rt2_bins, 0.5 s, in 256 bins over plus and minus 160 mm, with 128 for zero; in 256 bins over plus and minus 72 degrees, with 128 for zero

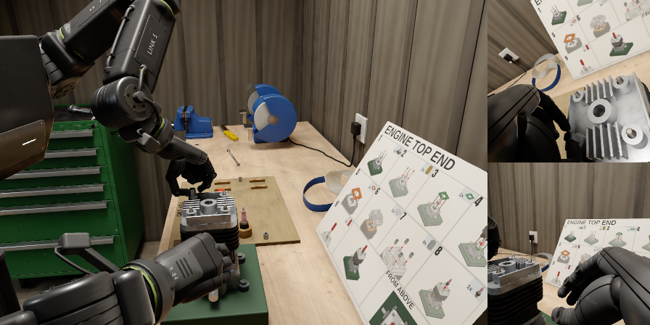R 482 -98 175, -18 76 -63, 79 49 36, 11, tips 13 27 105, 18 51 105, 3 51 105, -10 52 102, -23 53 92. L 424 68 188, 0 0 -100, -71 -70 0, 7, tips 15 -25 90, 15 -53 91, 5 -37 62, -8 -34 55, -18 -32 50. Base. Camera 625 -479 462, -18 92 -35, 98 18 -4

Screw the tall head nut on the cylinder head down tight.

0 128 127 128 128 128 128 221 128 128 128 128 128 128 128 128 128 128 128 128 128 128 128 129 128 128 128 127 115 247 128 128 128 129 135 128 128 128 128 128 128 128 128 128 128 128 128 128
